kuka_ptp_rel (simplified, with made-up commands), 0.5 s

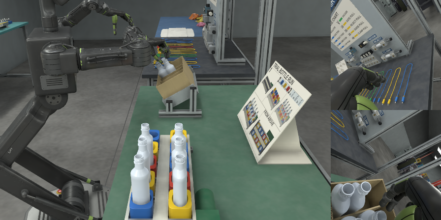R joints 91 4 -85 97 31 -82 56, 534 116 224, 48 -13 -86, 77 53 35, 32, tips 15 23 124, 24 70 126, 7 70 125, -10 40 66, -22 39 59. L joints 107 95 -67 133 71 -89 52, 374 415 336, 30 10 -95, -89 -32 -31, 96, tips 15 12 123, 21 -106 124, 4 -106 125, -13 -107 122, -28 -104 102. Torso joints 355. Base. Camera 158 -1523 654, 21 90 -39, 97 -23 -2

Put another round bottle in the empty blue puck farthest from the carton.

R: PTP_REL {A1 -0.47, A2 0.40, A3 -1.68, A4 -1.06, A5 -0.74, A6 2.11, A7 0.70}
R: GRIP(31.7)
L: PTP_REL {A1 0.15, A2 -0.13, A3 0.19, A4 -0.17, A5 0.19, A6 -0.25, A7 -0.14}
SET_torso({t1 -1.5})
